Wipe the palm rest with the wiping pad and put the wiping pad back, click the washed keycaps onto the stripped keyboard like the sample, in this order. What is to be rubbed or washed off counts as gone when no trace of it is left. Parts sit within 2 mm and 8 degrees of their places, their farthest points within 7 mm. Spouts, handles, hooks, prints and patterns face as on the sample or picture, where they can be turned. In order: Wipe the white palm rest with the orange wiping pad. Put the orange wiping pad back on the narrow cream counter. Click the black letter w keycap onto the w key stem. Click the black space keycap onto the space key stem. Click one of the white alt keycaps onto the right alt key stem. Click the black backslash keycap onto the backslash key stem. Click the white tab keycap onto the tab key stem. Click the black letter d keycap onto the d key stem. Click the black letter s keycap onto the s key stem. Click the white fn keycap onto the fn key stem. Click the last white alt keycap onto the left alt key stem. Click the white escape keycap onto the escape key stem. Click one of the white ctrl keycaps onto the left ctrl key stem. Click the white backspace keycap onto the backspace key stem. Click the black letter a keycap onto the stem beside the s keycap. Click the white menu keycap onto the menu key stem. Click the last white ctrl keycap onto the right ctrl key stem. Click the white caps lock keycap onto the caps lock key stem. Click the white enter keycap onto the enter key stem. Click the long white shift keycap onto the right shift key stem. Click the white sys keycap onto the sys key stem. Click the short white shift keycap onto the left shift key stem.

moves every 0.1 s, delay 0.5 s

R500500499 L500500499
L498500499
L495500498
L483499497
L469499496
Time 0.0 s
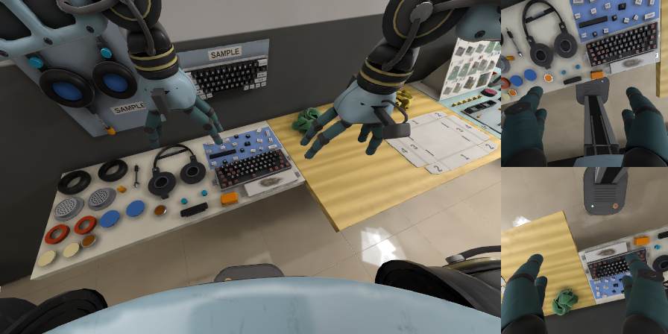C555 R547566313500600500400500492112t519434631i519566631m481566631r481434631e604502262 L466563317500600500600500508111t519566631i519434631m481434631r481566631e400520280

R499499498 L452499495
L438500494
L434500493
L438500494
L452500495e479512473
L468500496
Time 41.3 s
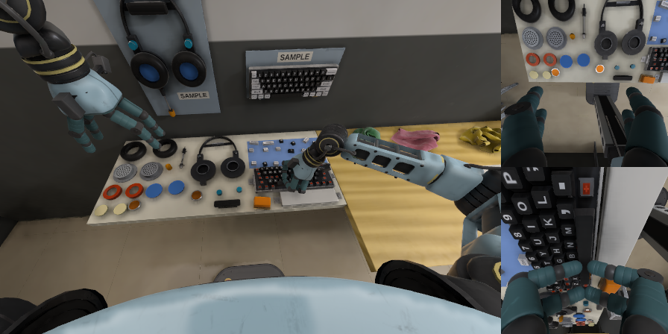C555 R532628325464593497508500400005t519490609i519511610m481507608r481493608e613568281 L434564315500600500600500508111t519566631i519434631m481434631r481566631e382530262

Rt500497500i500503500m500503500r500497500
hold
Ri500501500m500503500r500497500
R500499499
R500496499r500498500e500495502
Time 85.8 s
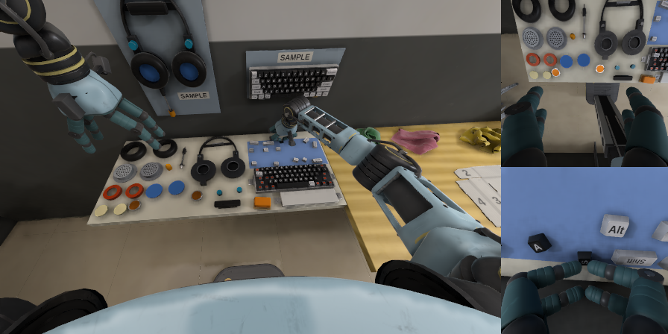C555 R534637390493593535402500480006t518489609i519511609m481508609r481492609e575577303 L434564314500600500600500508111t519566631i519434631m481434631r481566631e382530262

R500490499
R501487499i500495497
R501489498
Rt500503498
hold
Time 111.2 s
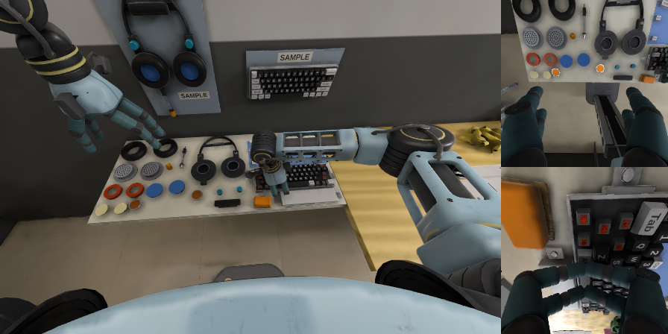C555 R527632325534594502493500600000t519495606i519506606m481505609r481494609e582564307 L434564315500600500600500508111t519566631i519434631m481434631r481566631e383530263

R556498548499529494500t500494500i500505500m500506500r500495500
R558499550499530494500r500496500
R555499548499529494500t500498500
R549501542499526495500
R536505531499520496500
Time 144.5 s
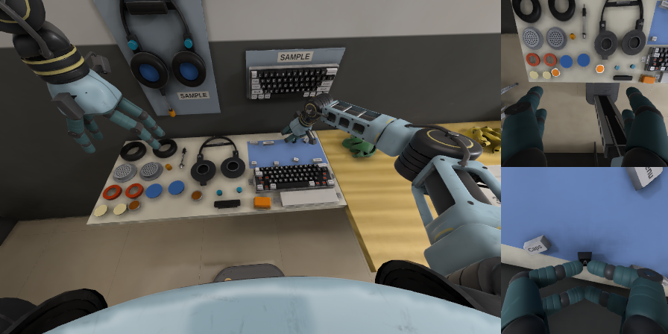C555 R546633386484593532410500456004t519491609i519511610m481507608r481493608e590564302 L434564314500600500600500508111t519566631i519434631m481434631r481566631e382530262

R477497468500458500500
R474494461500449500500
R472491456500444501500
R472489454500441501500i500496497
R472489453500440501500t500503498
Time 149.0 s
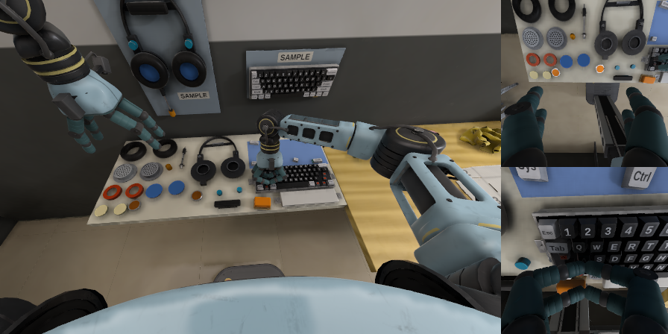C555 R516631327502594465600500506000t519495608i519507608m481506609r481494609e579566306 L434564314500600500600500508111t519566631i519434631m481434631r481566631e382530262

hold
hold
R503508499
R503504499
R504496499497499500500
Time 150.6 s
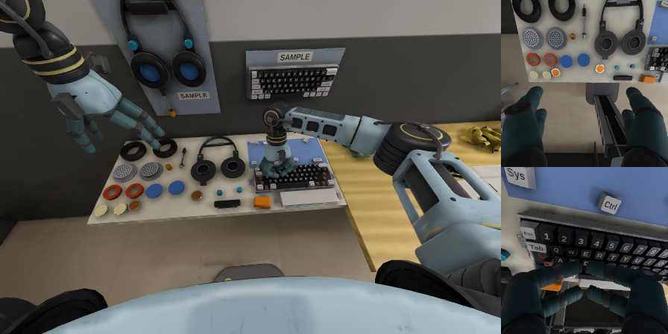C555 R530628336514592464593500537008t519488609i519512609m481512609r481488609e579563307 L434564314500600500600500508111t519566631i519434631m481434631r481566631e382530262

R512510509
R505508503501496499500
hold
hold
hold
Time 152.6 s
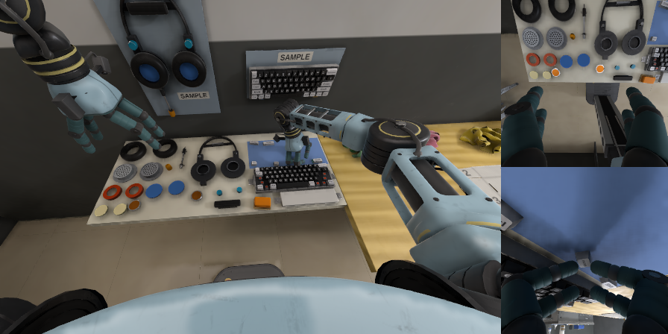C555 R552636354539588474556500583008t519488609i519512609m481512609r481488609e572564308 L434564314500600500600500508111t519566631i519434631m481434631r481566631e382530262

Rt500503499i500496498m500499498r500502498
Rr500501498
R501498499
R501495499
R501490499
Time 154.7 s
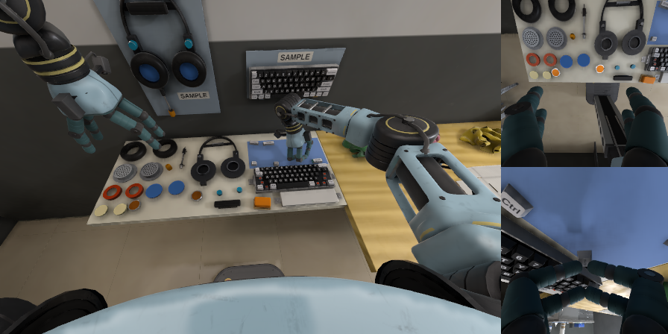C555 R552630354539588473557500582005t519490610i519511610m481507608r481493608e575560308 L434564314500600500600500508111t519566631i519434631m481434631r481566631e382530262

R504500470499559500500e539504482
R504500471499561501500
R503499473499561501500
R503499475499562501500
R503499476499562500500
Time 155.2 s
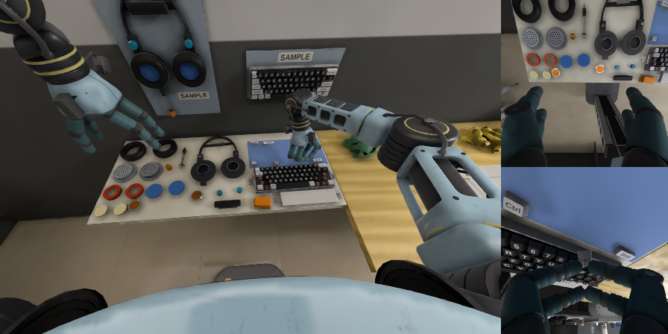C555 R553627345520589458590500543005t519490610i519511610m481507608r481494608e583561305 L434564314500600500600500508111t519566631i519434631m481434631r481566631e382530262

R504499478499562500500
R505499479499562501500
R506499481500561501500
R507499482500560501500
R507500484500553501500
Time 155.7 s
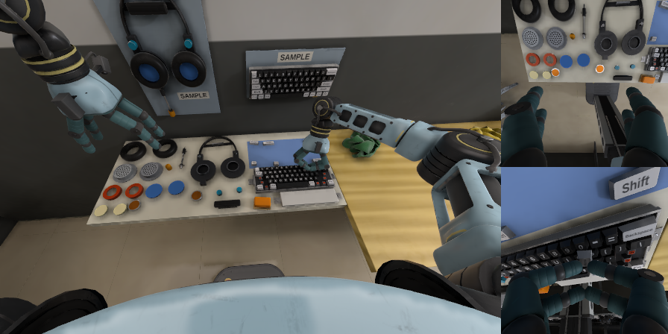C555 R553627336485589456595500468005t519490610i519511610m481507608r481494608e598562297 L434564314500600500600500508111t519566631i519434631m481434631r481566631e382530262

R506501488500543501500
R504501492500529501500
R502502495499517501500
R501503498
R500505498
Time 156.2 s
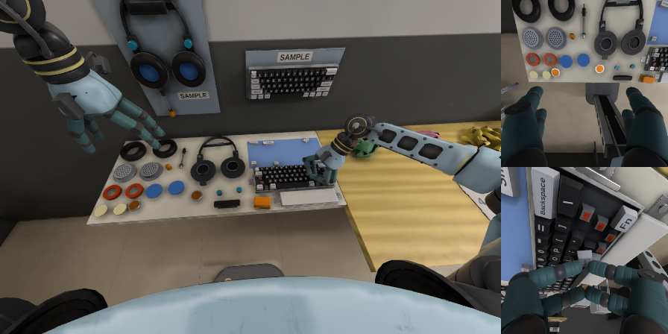C555 R555627328456589486531500405005t519490610i519511610m481507608r481494608e619559274 L434564314500600500600500508111t519566631i519434631m481434631r481566631e382530262

R500507499
R500508498
R500507499t500502499i500497498m500499499r500501499
R500504499t500499500i500500499m500499500r500499500
Rt500498500i500502500m500502500r500498500
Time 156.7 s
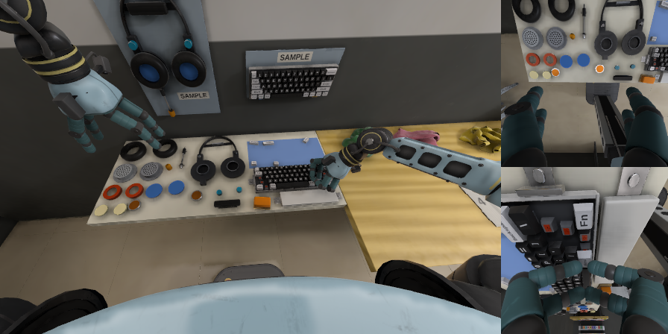C555 R556628327453588498505500400005t519490610i519511610m481507608r481494608e622557267 L434564315500600500600500508111t519566631i519434631m481434631r481566631e382530263

Rt500496500i500503500m500503500r500497500
Rm500503500
Ri500501500
R500498499
R499494499
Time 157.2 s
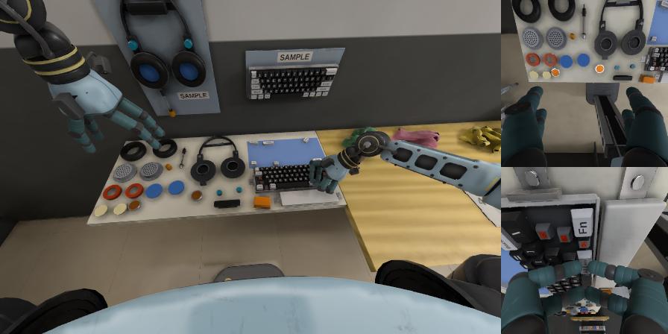C555 R556630327453588498504500400006t519490609i519512609m481507608r481493608e622558267 L434564315500600500600500508111t519566631i519434631m481434631r481566631e382530263

R499493499t500498501
R499494498t500500501i500499500m500502500r500498500
Rt500505500i500494499m500496501r500504501
Rm500496501
R500499499t500506499i500495500
Rt500505499i500495500m500496500r500504500
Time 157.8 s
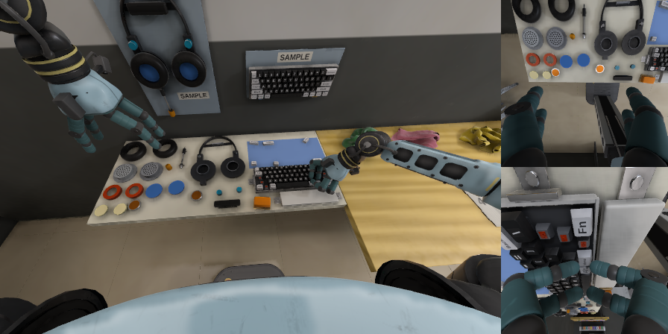C555 R556630327453588498504500400011t519486609i519514610m481510608r481490608e622558267 L434564315500600500600500508111t519566631i519434631m481434631r481566631e382530262

R500501499t500501499i500499499m500499499r500501499
R500504499t500502499i500497498m500496498r500504498
R500507499
R499509499t500503499i500496498m500495497r500505497
R499511499t500501499i500498499m500497498r500503498
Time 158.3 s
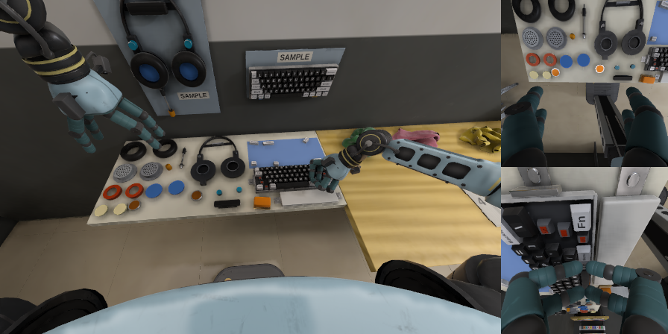C555 R556629327453588498504500400000t519492609i519508609m481507609r481493609e622558267 L434564315500600500600500508111t519566631i519434631m481434631r481566631e382530263

R499513499i500497499m500496498r500504498
R499515499t500501500i500497499m500495497r500505497
hold
hold
hold
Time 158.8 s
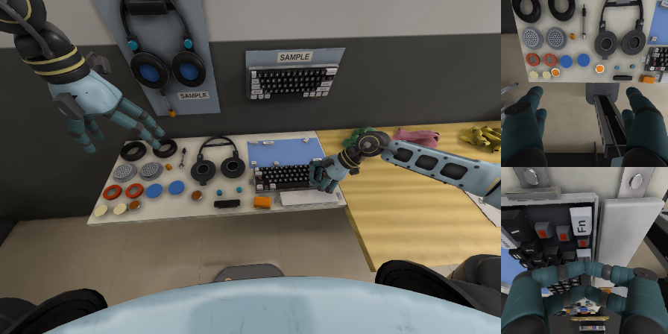C555 R556630327453588498504500400000t519494608i519506608m481506609r481494609e622558268 L434564315500600500600500508111t519566631i519434631m481434631r481566631e382530263

hold
R501508499
R501504499
R501497499
R500489500500502502500
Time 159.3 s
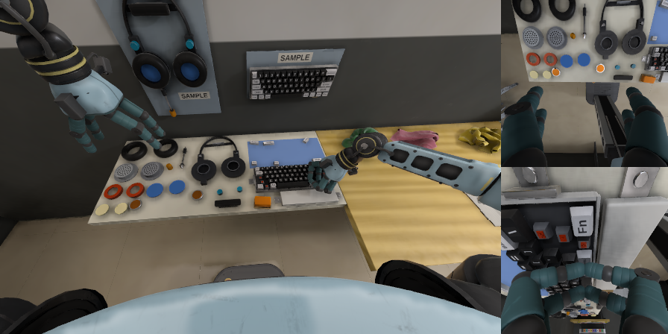C555 R556632328454589499504501400000t518494605i519506605m481506609r481494610e622559269 L434564315500600500600500508111t519566631i519434631m481434631r481566631e383530264

R494487504500508502500t500499502i500499502m500498498r500502498
R487487510500517500500t500496501i500504501m500503499r500496499
R478491519500530499500t500493501i500507501m500507500r500492500e495498512
R471496528500541497500
R466498534499549497500t500493501i500507501m500508500r500492500
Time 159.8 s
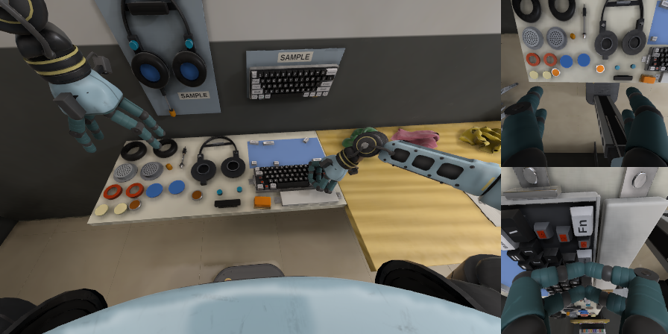C555 R556630327454589498504500400000t519494607i519506607m481506609r481494610e622558268 L434564315500600500600500508111t519566631i519434631m481434631r481566631e382530263

R464499537499554497500
R464499537499557497500t500497500
R464499537499558497500
R466499536498558498500e456513549
R467499534498557498500e450512548
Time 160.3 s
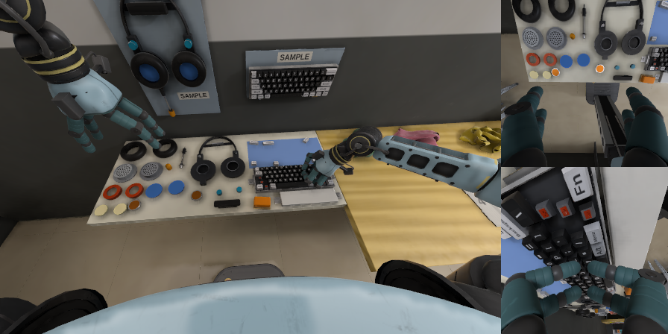C555 R547628336460590516463500407010t519486609i519513609m481513609r481487609e620558273 L434563315500600500600500508111t519566631i519434631m481434631r481566631e382530263

R471501530499552499500
R476503524499544499500
R483506516499531499500
R490509508500519500500
R496509503500510500500
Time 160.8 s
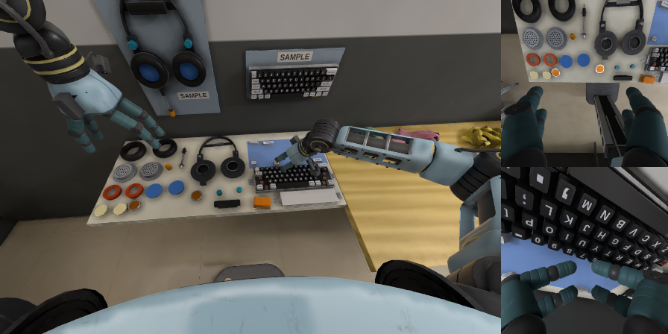C555 R535628350482592534411499454016t519483609i519516610m481517609r481483609e609562287 L434563315500600500600500508111t519566631i519434631m481434631r481566631e382529262

R499508501
hold
hold
hold
hold
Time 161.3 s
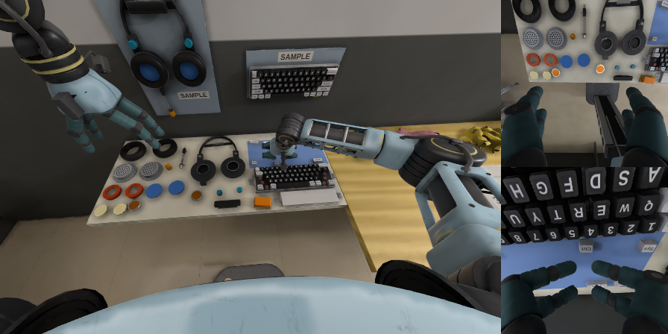C555 R528630358501593536400500503016t519483609i519516610m481517609r481483609e593567299 L434563314500600500600500508111t519566631i519434631m481434631r481566631e382529262

R501505498
R501510498500499499500
R501513499
R500512499
hold
hold
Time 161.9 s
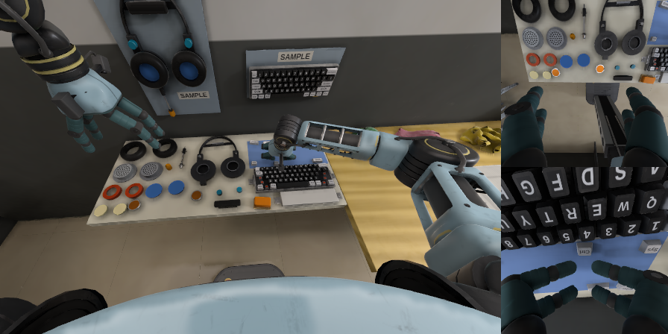C555 R527632358501593536400500505016t519483609i519516610m481517609r481483609e592568300 L434563314500600500600500508111t519566631i519434631m481434631r481566631e382530262

hold
R501500499t500505500i500495500m500495500r500505500
hold
Rt500505500i500495500m500495500r500505500
Rt500505500i500495500m500495500r500505500
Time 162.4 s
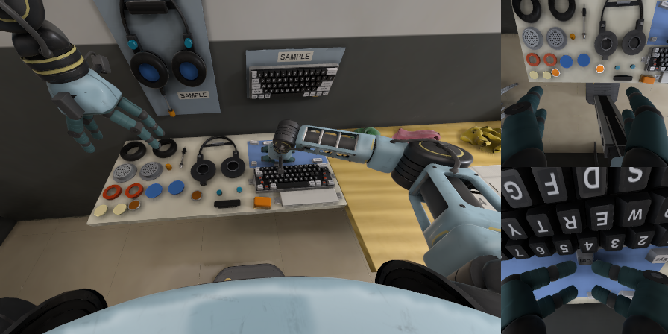C555 R527636358502593536400501504016t519483609i519516610m481517609r481483609e591570300 L434563314500600500600500508111t519566631i519434631m481434631r481566631e382530262

Rt500500499i500500499m500495500r500505500
Rt500500499m500495500r500505500
Rm500495500r500505500
Rt500502499i500498498m500500499r500501499
Rt500503499i500496498m500499498r500501498
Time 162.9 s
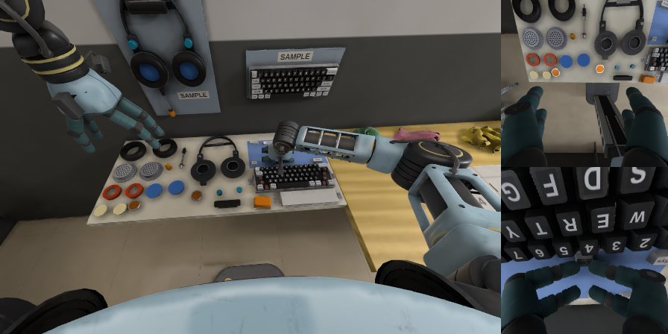C555 R527636358502593536400501504009t519488610i519512610m481512609r481488609e591570300 L434563314500600500600500508111t519566631i519434631m481434631r481566631e382529262

hold
hold
R500497499
R500495499
R500490499
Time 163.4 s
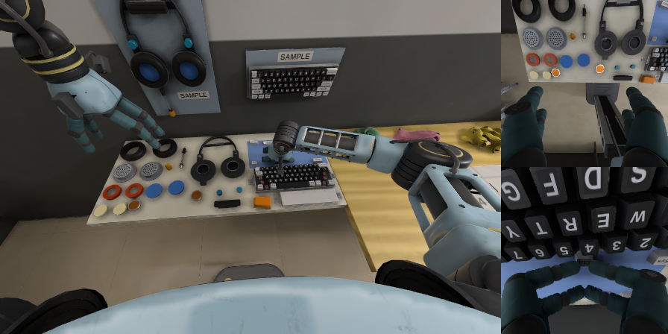C555 R527636358502593536400501504008t519488609i519512609m481508609r481493609e591570300 L434563314500600500600500508111t519566631i519434631m481434631r481566631e382530262

R500487499
R500489499
hold
hold
Rr500501499
hold
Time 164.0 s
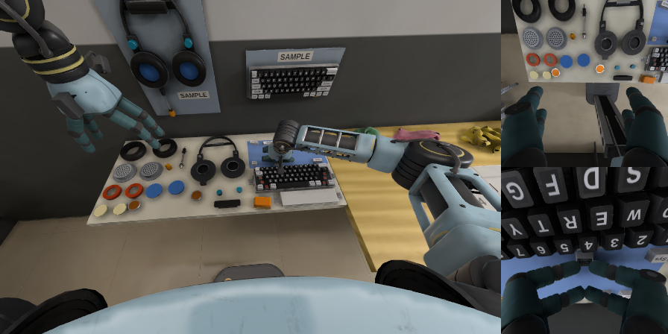C555 R527634358502593536400501504008t519488609i519513609m481507608r481493608e591569300 L434563314500600500600500508111t519566631i519434631m481434631r481566631e382529262

Ri500495497
R501498499t500503498
R501496499500500501500
R502491499m500498499
R504486497r500502499
R511485493
R521488486500498500500e523490488
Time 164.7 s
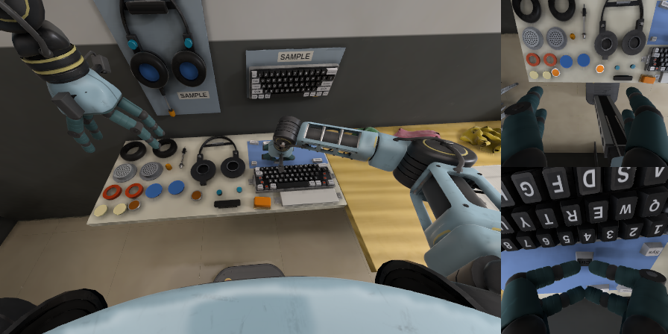C555 R527632358502593536400501504008t519488610i519512609m481507608r481493608e591568300 L434563314500600500600500508111t519566631i519434631m481434631r481566631e382530262

R534493478500497500500
R547497470500495500500i500494497
R556499464500495500500
R561500461500495500500
R562500460500495500500
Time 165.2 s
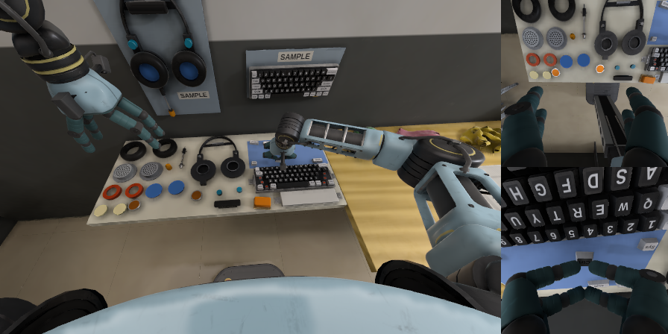C555 R529628357501593536400500504008t519488609i519513609m481507608r481493608e595566298 L434563314500600500600500508111t519566631i519434631m481434631r481566631e382529262

R560500462499494500500
R551501466499495500500
R540502474499496499500
R526503482
R514502490
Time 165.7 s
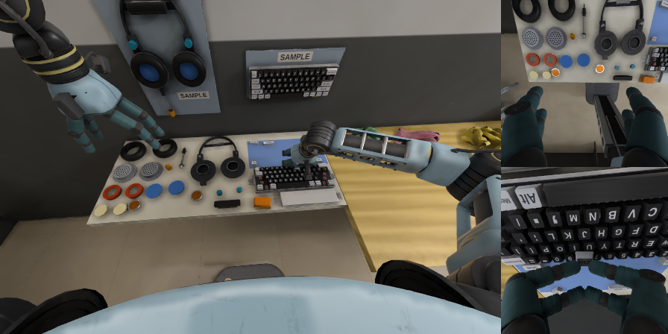C555 R549627345498593537400499497008t519488609i519512610m481507608r481493608e615562281 L434563314500600500600500508111t519566631i519434631m481434631r481566631e382530262

R506503496
R502505498
R501507499
R500508498
R500507499t500502499i500497498m500499499r500501499
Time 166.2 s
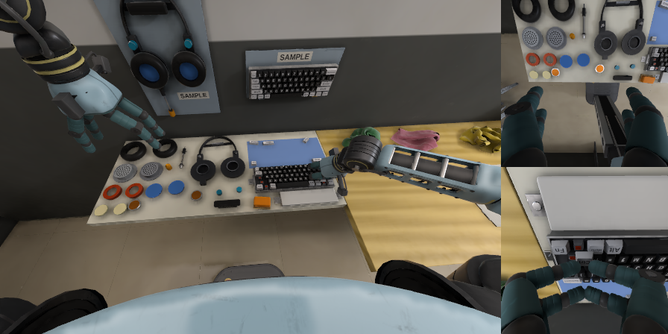C555 R566628334497593536400500492008t519488609i519512610m481507608r481493608e623557265 L434563315500600500600500508111t519566631i519434631m481434631r481566631e382530263

Rt500499500i500500499m500501500r500501500
Rt500497500i500502500m500502500r500498500
Rt500495500i500504500m500504500r500496500
Rr500496500
Rt500497501i500504501
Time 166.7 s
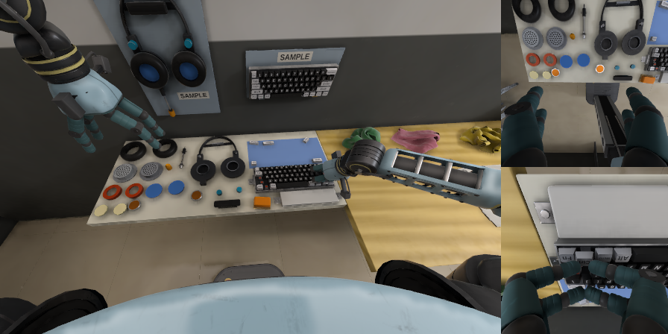C555 R567631333497593536400500491008t519488609i519512610m481507608r481493608e623557264 L434563315500600500600500508111t519566631i519434631m481434631r481566631e382530263

hold
R500500499t500498502i500503501
R500498499i500504501
R500495500i500504502
R500493500t500497502
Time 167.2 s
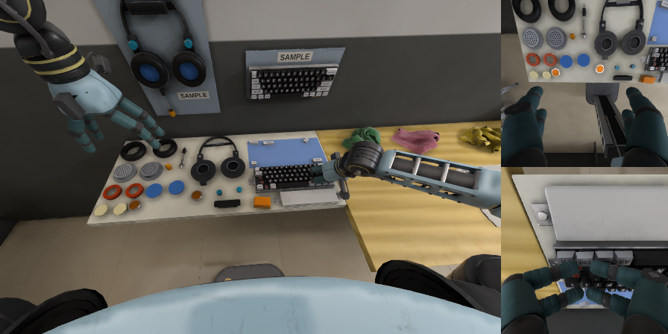C555 R567631333497593536400500492013t519485608i519515609m481511608r481490608e623557265 L434564315500600500600500508111t519566631i519434631m481434631r481566631e382530263

Rt500499501i500500501m500502500r500498500
Rt500501500i500497500m500503501r500497501
Rt500502499i500497499m500503501r500496501
hold
Rt500506499i500494499m500496501r500504501
Ri500494499r500505500
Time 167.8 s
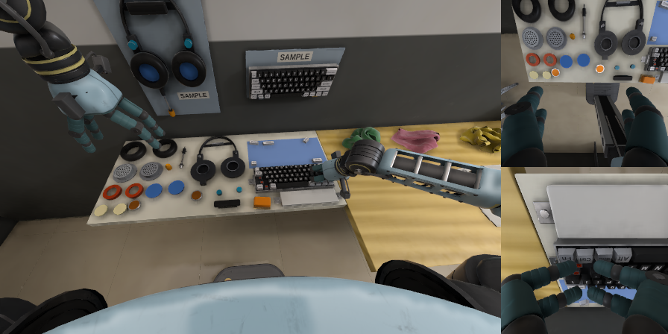C555 R567630334497593536400500492019t519483610i519519610m481511608r481489608e623557264 L434563315500600500600500508111t519566631i519434631m481434631r481566631e382530263

Rt500505500i500494499m500495500
Rt500505500i500495500m500495500r500505500
Rt500505500i500495500m500495500r500505500
Rt500505500i500495500m500495500r500505500
R500501499t500501499i500499499m500499499r500501499
R500504499t500502499i500497498m500497498r500503498
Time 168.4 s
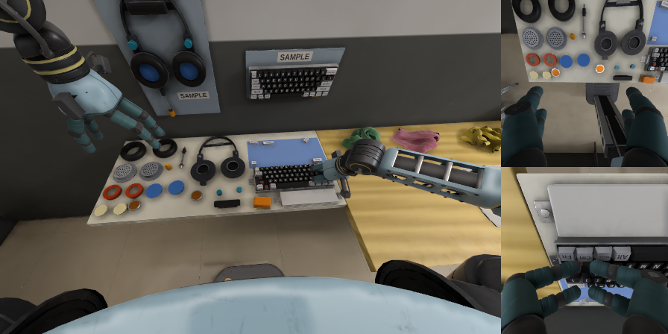C555 R567629334497593536400500492008t519488609i519513609m481511609r481489609e623557264 L434563315500600500600500508111t519566631i519434631m481434631r481566631e382530263

R500507500m500496498
R500509500t500502499m500496498r500504498
R500511500
R501514500t500502499i500496498m500495497r500505497
R501515501
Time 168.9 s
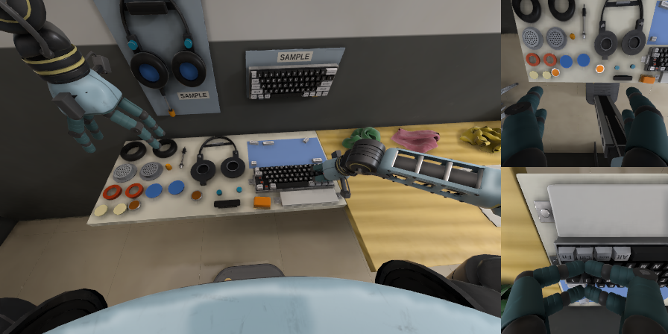C555 R567630334497593536400500492000t519494609i519507609m481507610r481493610e623557264 L434563315500600500600500508111t519566631i519434631m481434631r481566631e382530263

R502514501
hold
hold
hold
R502509500
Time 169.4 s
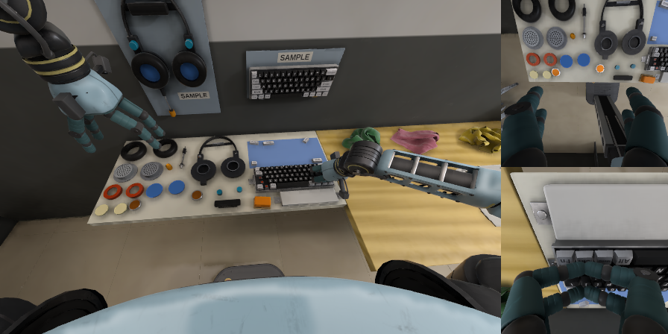C555 R567632335497593536400500491000t518495606i519506606m481506609r481494609e623558266 L434564315500600500600500508111t519566631i519434631m481434631r481566631e383530264

R502504500
R502496501
R502489504502501501500m500496497
R501487515503505501500t500500501i500498501m500498497r500503497
R500488527504510500500t500496501i500503501m500503499r500497499e493499518
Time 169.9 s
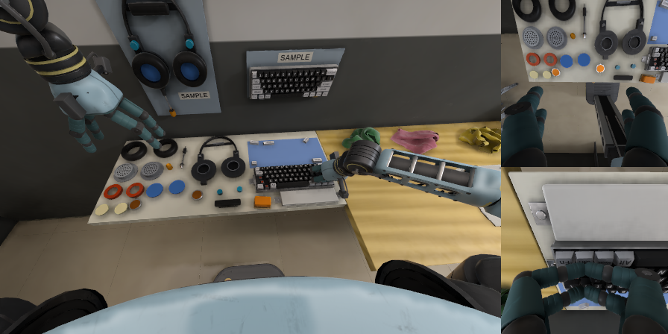C555 R568632335497594535400500491000t518495605i519506605m481505609r481494609e623558267 L434564315500600500600500508111t519566631i519434631m481434631r481566631e383530264

R499491545504517500500t500493501i500505501m500506500r500494500e484505534
R499495560505523499500i500505500m500506500
R499497572505527499500t500494500i500506500m500507500r500494500
R499497577505529499500
R498497578505530499500r500497500
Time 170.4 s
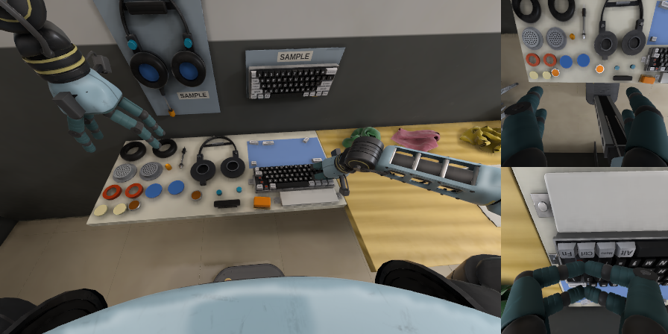C555 R567629338498593536400499496000t518494609i519507608m481506609r481493609e622558267 L434563315500600500600500508111t519566631i519434631m481434631r481566631e382530263

R498497576506530498500e445510553
R498499569505528498500e441508548
R498501560505524497500e441506540
R498505542504518498500
R499509525503511498500
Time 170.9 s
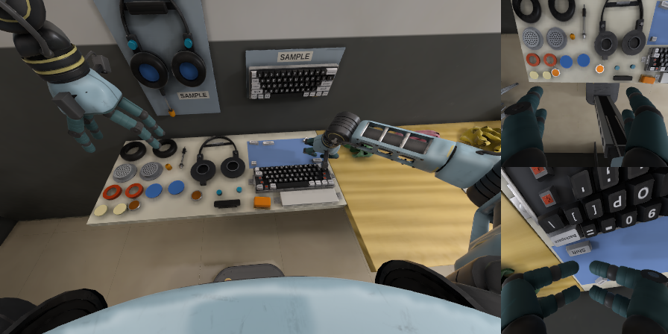C555 R568628363511591539404500528012t518486609i519514609m481514609r481486609e613561282 L434563315500600500600500508111t519566631i519434631m481434631r481566631e382530262

R500509512502506499500
R501507504
R501504501
R500502499501500500500
hold
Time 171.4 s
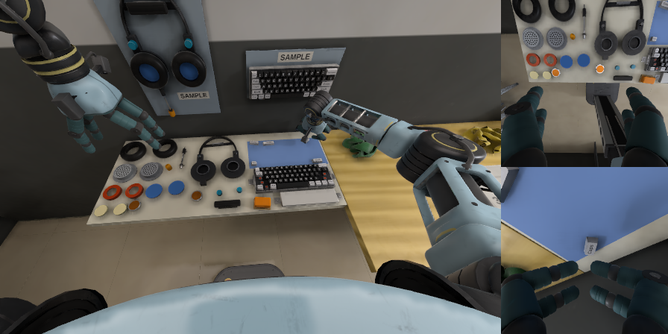C555 R568629389527589537419500559013t518485609i519515609m481515609r481485609e589565302 L434564314500600500600500508111t519566631i519434631m481434631r481566631e382530262

hold
hold
R499504499
R499509499
R499512499
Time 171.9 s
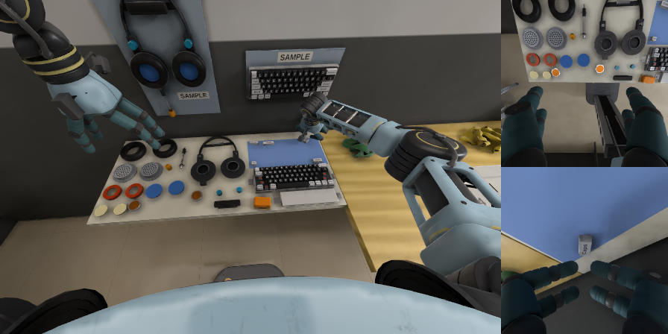C555 R568631390528588537421500561013t518485609i519515609m481515609r481485609e587566303 L434564314500600500600500508111t519566631i519434631m481434631r481566631e382530262

R500512499
R500508499
hold
hold
Rt500505500i500495500m500495500r500505500
hold
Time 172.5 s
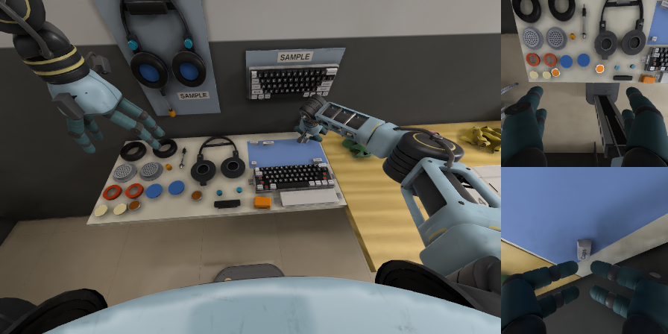C555 R567634390528588537421500561013t518485609i519515609m481515609r481485609e586568303 L434564314500600500600500508111t519566631i519434631m481434631r481566631e382530262

Rt500505500m500495500r500505500
Rt500505500i500495500m500495500r500505500
Rt501500500i500500501m500495500r500505500
Rt500500499i500500499m500495500r500505500
Rt500502498i500498498m500500499r500501499
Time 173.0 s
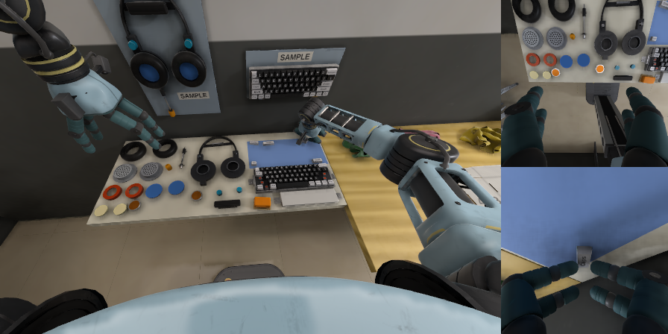C555 R567636390528588537421500561012t518486609i519514609m481514609r481486609e585568303 L434564314500600500600500508111t519566631i519434631m481434631r481566631e382530262

Rt500504498i500495497m500498498r500502497
Ri500495497m500498497
R500497498
R500495499
R501490499
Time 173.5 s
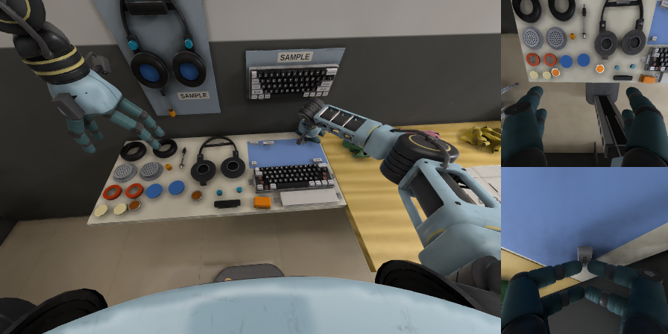C555 R567636390528588537421500561005t519490609i519511609m481507609r481493610e585568303 L434564314500600500600500508111t519566631i519434631m481434631r481566631e382530262

R501487499
R501489498
hold
R500497499
hold
